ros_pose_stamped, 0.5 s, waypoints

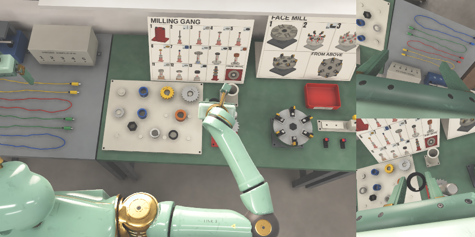R 423 -483 297, 62 -7 -78, -12 -99 -1, 40. L 481 156 415, 0 0 -100, 0 100 0, 110. Base. Camera 11 -350 1301, 34 0 -94, -5 -100 -1
right_pose: {position: {x: 0.4231, y: -0.4826, z: 0.2968}, orientation: {x: 0.942, y: -0.059, z: 0.330, w: 0.017}}
right_gripper: {position: 0.0398}
left_pose: {position: {x: 0.4814, y: 0.1563, z: 0.4151}, orientation: {x: 0.001, y: -1.000, z: 0.000, w: 0.001}}
left_gripper: {position: 0.1100}
base: {forward: 0.0000, left: 0.0000, turn_left: 0.000}

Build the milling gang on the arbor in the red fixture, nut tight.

right_pose: {position: {x: 0.3865, y: -0.5485, z: 0.3015}, orientation: {x: 0.944, y: -0.008, z: 0.331, w: 0.005}}
right_gripper: {position: 0.0299}
left_pose: {position: {x: 0.4814, y: 0.1561, z: 0.4151}, orientation: {x: 0.001, y: -1.000, z: 0.000, w: 0.001}}
base: {forward: 0.0000, left: -0.0001, turn_left: 0.000}
